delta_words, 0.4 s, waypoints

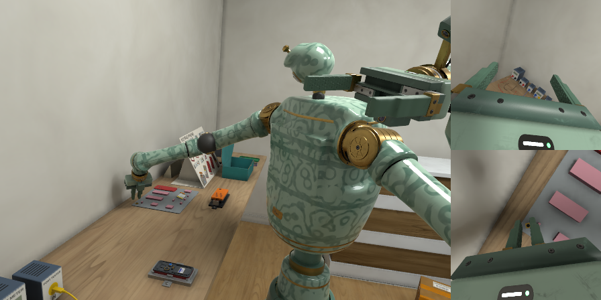R -373 568 1297, -21 92 34, 85 0 52, 17. L 144 14 380, -94 7 -34, -34 -16 93, 110. Base. Camera 608, 2 24 97, 100 -6 0

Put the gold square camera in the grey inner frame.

R right 1 down 21 away 2 ccw 1 L right 0 B500500500
